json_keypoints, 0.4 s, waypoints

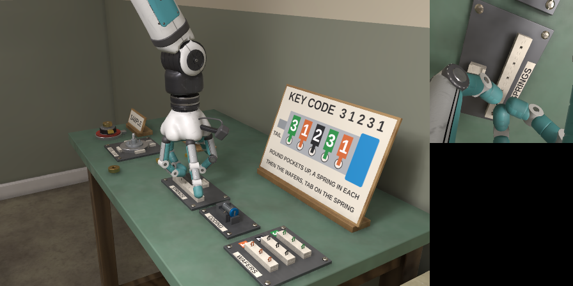R 622 32 41, 0 -1 -100, -75 66 -1, 9, tips 0 -12 133, 112 -37 130, 7 10 133, -7 10 133, -112 -36 130. Base. Camera 173 -657 426, 57 74 -36, 80 -61 0
{"arm": {"points": [621.8, 32.5, 160.8, 632.6, 22.1, 40.8, 611.1, 41.1, 40.7], "thumb": [0.0, -12.1, 132.7], "index": [112.4, -36.7, 129.6], "middle": [7.4, 9.9, 132.7], "ring": [-7.4, 10.1, 132.9], "little": [-111.9, -36.1, 130.2]}, "base": [0.0, 0.0, 0.000]}

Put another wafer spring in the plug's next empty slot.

{"arm": {"points": [622.3, 42.3, 147.0, 632.8, 32.9, 27.0, 611.9, 51.3, 27.0], "thumb": [0.0, -12.0, 132.8], "index": [112.4, -36.3, 129.3], "middle": [7.0, 9.7, 132.6], "ring": [-7.0, 9.9, 132.8], "little": [-113.7, -36.6, 129.1]}, "base": [-0.1, 0.1, 0.000]}
